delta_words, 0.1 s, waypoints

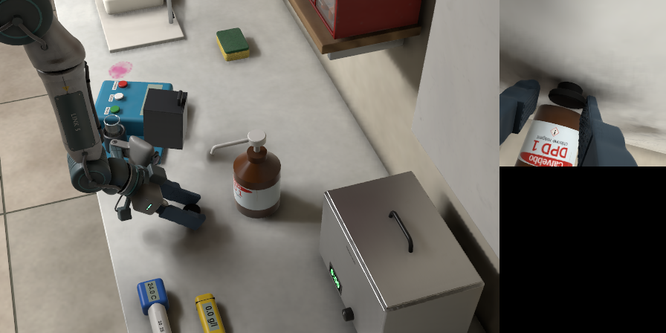R -132 1154 1034, 73 65 22, -29 0 96, 48. Camera 1175, -1 71 70, 100 1 0

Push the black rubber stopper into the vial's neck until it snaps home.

R down 1 tipaway 0 close 17
